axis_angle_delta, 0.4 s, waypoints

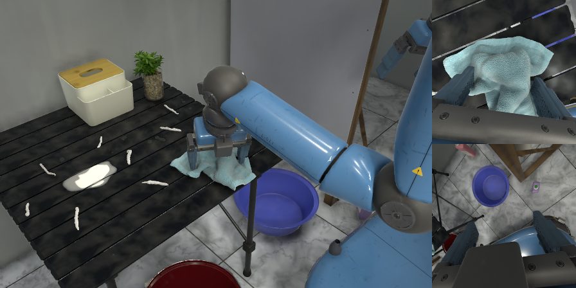R 346 -169 565, 37 7 -93, -38 -90 -22, 94. L 455 262 445, 30 -13 -94, -41 -91 0, 94. Camera -81 632 984, 65 -45 -61, -57 -82 0

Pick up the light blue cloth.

right position: 0.0 0.0 0.0
left position: 0.0 0.0 -0.8; rotation: -0.64 -0.75 -0.18 0.2; gripper: 8.4
